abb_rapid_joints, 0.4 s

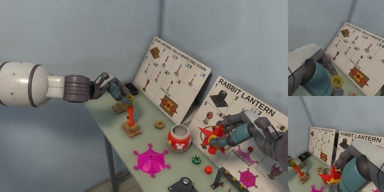R joints 37 61 -26 110 82 -47 39, 660 -254 272, -2 71 -71, 100 3 0, 28, tips 21 32 153, 30 80 155, 6 80 154. L joints 72 50 -81 109 16 -57 131, 766 129 191, 42 -56 -72, -80 -60 0, 18, tips 22 -30 153, 23 -83 155, 9 -55 78. Torso joints 546. Base. Camera 156 -290 770, 69 39 -61, 49 -87 0
T_ROB_R: MoveAbsJ [36.8,60.6,-25.6,109.8,82.4,-47.1,38.8], vmax, fine, tool0;
T_ROB_R: g_MoveTo 27.9;
T_ROB_R: Set_thumb [21.4,32.0,153.2];
T_ROB_R: Set_index [29.7,80.1,154.7];
T_ROB_R: Set_middle [5.9,80.4,154.4];
T_ROB_L: MoveAbsJ [72.4,49.7,-80.6,109.3,15.5,-56.8,131.3], vmax, fine, tool0;
T_ROB_L: g_MoveTo 18.3;
T_ROB_L: Set_thumb [22.0,-30.4,152.6];
T_ROB_L: Set_index [22.8,-82.6,154.5];
T_ROB_L: Set_middle [9.1,-55.5,78.4];
Set_torso [546.1];
Set_base [0.0,0.0,0.0];

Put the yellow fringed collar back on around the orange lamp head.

T_ROB_R: g_MoveTo 12.7;
T_ROB_R: Set_thumb [24.3,55.8,147.0];
T_ROB_R: Set_index [29.2,64.7,149.9];
T_ROB_R: Set_middle [6.2,73.0,152.0];
T_ROB_L: MoveAbsJ [71.7,49.2,-80.5,108.3,14.8,-56.1,131.4], vmax, fine, tool0;
T_ROB_L: g_MoveTo 2.7;
T_ROB_L: Set_thumb [23.0,-39.4,150.7];
T_ROB_L: Set_index [23.9,-73.6,152.5];
T_ROB_L: Set_middle [9.1,-55.5,78.3];
Set_base [-0.1,0.0,0.0];
